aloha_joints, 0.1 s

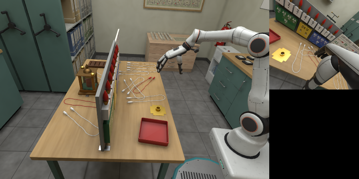R joints 63 17 90 19 71 -99, 437 -466 223, 0 0 -100, 100 0 0, 136, tips 21 -16 175, 30 148 177, 6 149 178, -18 150 173, -40 147 146. Torso joints 471. Base. Camera 627 581 753, 5 -82 -57, -99 -10 6
[1.107, 0.299, 1.571, 0.323, 1.242, -1.724, 1.00, 0.021, -0.016, 0.175, 0.030, 0.148, 0.177, 0.006, 0.149, 0.178, -0.018, 0.150, 0.173, -0.040, 0.147, 0.146, 0.471, 0.000, 0.000, 0.000]

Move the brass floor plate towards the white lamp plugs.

[1.107, 0.300, 1.569, 0.321, 1.243, -1.723, 1.00, 0.021, -0.015, 0.175, 0.030, 0.148, 0.177, 0.006, 0.149, 0.178, -0.018, 0.150, 0.173, -0.040, 0.147, 0.146, 0.471, -0.012, 0.029, -0.006]
